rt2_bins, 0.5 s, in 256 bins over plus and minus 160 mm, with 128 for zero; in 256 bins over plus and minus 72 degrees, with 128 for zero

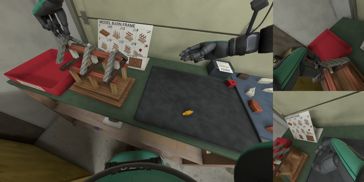R 477 -251 232, 0 87 -49, 94 -16 -29, 30, tips 15 25 125, 24 69 126, 6 69 125, -10 40 66, -21 39 59. L 594 262 285, 1 4 -100, -45 -89 -4, 15, tips 14 -35 126, 21 -65 128, 3 -65 128, -10 -40 67, -22 -39 59. Base. Camera 135 -7 447, 62 -6 -78, -9 -100 1

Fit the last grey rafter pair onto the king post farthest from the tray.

0 128 128 128 128 128 128 177 128 128 128 128 128 128 128 128 128 128 128 128 128 128 128 128 129 120 128 128 128 254 128 128 128 128 128 128 128 128 128 128 128 128 128 128 128 128 128 128
